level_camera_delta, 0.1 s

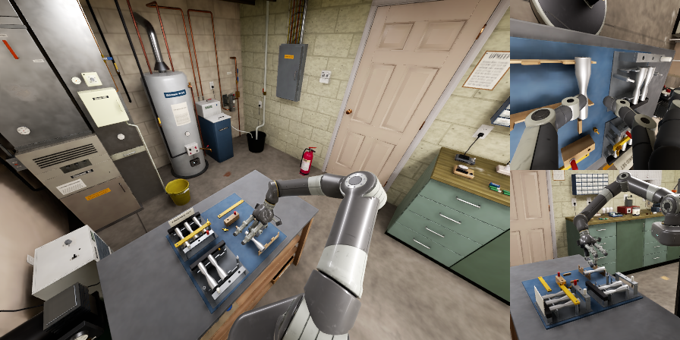R -2 822 510, -39 84 -38, -61 -54 -58, 28, tips 0 -27 176, 30 124 157, 0 25 178, -30 124 157. Base. Camera 924, 0 61 79, 100 0 0

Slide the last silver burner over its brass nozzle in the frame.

R500505500500500500499t500500500i500501500m500500500r500500500 B500500500
